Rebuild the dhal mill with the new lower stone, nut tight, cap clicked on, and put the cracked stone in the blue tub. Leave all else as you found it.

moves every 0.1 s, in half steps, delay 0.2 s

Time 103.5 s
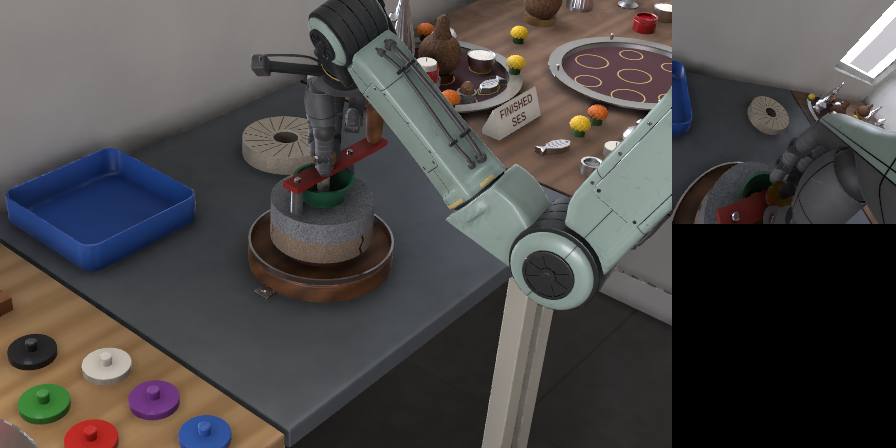C533 R505670555500600500501500600024t519531648i531573650m508575650r487548580e570659485

Rt503531489
Rt502529491r500500496
hold
Rt502530489i497484494m500484493r500500497
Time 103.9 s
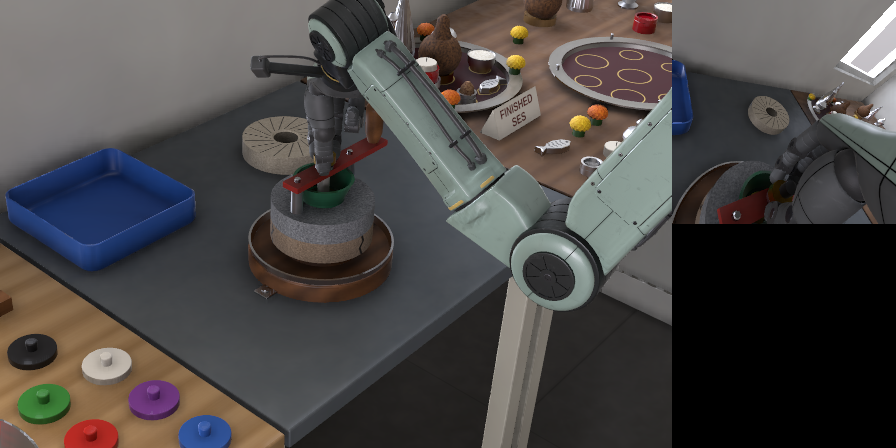C533 R504670555500600500501500600019t520535648i531572650m507573649r487548575e570659485

Rt503535486i497482493m500482492r500501497
Rt503538484i496480492m500480491r500501497
Rt503540483i496479492m499479490r500501497
R500500500500474500500r500501497
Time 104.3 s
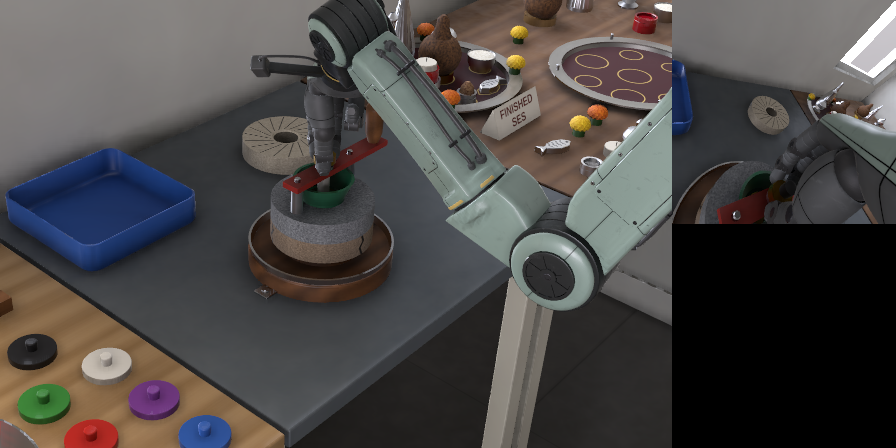C533 R505670555500600500501500600019t521535648i531572649m509573649r487549571e570659485

R500500500498440499500
R500500500500422500500
R498500499499418502500m498482491r499502499
R495500496499418502500t498541482i496476490m498485492
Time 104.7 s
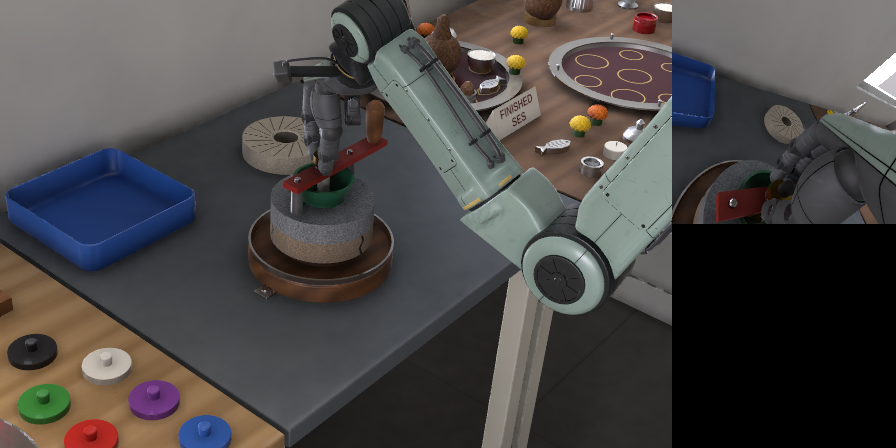C533 R505670555501600500458501591017t523535648i531574650m509568648r487550568e576661485

R495500496500418500500m498488493
R495500496500420500500
R497498496499422502500t495538483i496474489
R497498496499446502500
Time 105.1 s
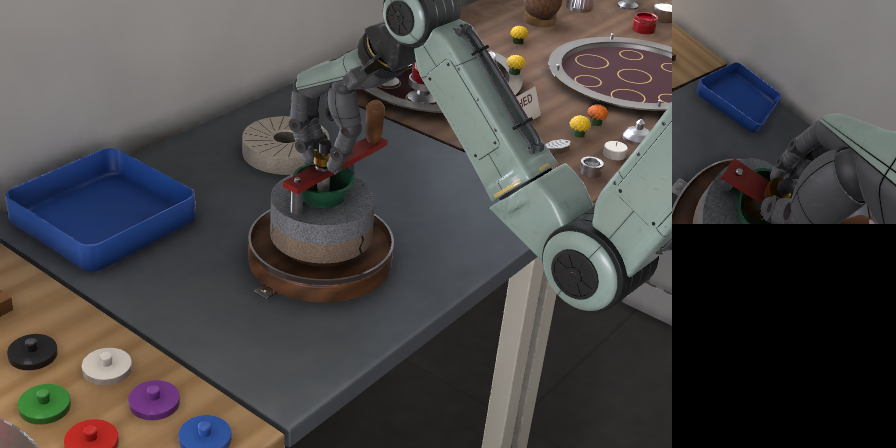C533 R505670555501600500414501551015t525537648i531575650m506567648r486552568e580661490

R499498497499478502500
Ri493479491m501484493
R498498499
Rt503532488i494482493m501484493
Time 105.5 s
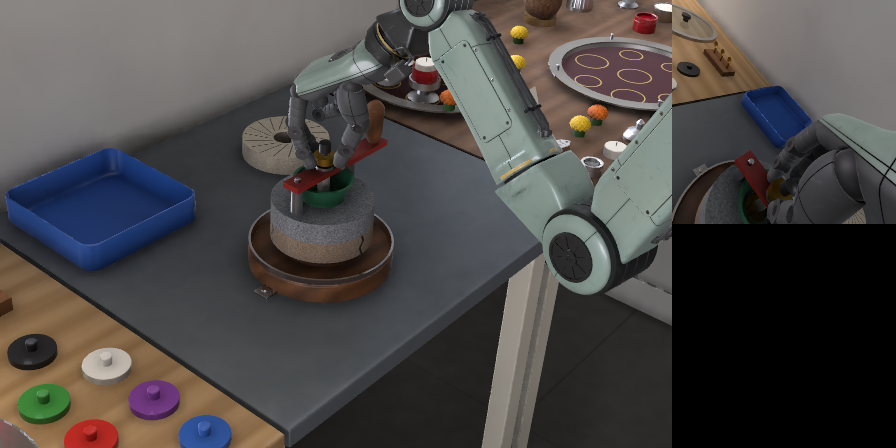C533 R505670554500600500406500535015t517537647i534571650m506571649r486552568e581660493

Rt501514496i498492497m500493497
Rt501500500i501499500m499499500
Ri501500500m499500500
Rt500500499i501501500m499501500
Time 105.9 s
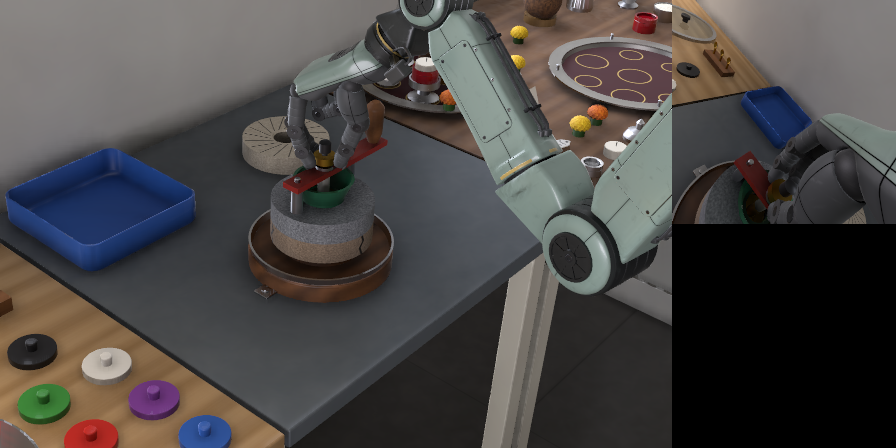C533 R505670554500600500407500536018t518535648i534572650m506572649r486552568e581660493

Rm500501499
Rt500499499i500502499m500502499
Rt500496500i500507499m500507499r500499502
Rt501492501i499513500m501512501r500497507
Rt502490501i497514500m501513501r501497508
